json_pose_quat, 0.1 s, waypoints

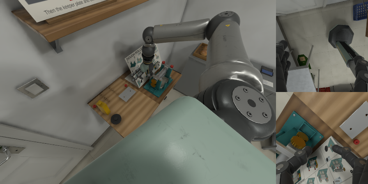R 488 -389 201, 1 -1 -100, 47 88 0, 40, tips 0 -29 145, 23 101 130, 0 28 146, -23 103 129. L 294 468 578, 0 -2 -100, 0 -100 2, 126, tips 0 76 145, 23 -74 147, 0 -74 147, -23 -74 147. Base. Head -36 56. Camera 111 -42 767, 45 -32 -83, -59 -81 0
{"right": {"position": [0.488, -0.389, 0.201], "rotation": [0.005, 0.242, 0.970, -0.004], "gripper": 0.040, "thumb": [0.000, -0.029, 0.145], "index": [0.023, 0.101, 0.130], "middle": [0.000, 0.028, 0.146], "ring": [-0.023, 0.103, 0.129]}, "left": {"position": [0.294, 0.468, 0.578], "rotation": [0.008, 1.000, 0.001, -0.002], "gripper": 0.126, "thumb": [0.000, 0.076, 0.145], "index": [0.023, -0.074, 0.147], "middle": [0.000, -0.074, 0.147], "ring": [-0.023, -0.074, 0.147]}, "base": [0.000, 0.000, 0.000], "head": [-0.626, 0.982]}

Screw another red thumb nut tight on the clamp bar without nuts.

{"right": {"position": [0.490, -0.335, 0.201], "rotation": [0.003, 0.239, 0.971, -0.001], "index": [0.023, 0.102, 0.130]}, "left": {"position": [0.294, 0.469, 0.577], "rotation": [0.012, 1.000, 0.002, 0.003]}, "head": [-0.623, 0.981]}
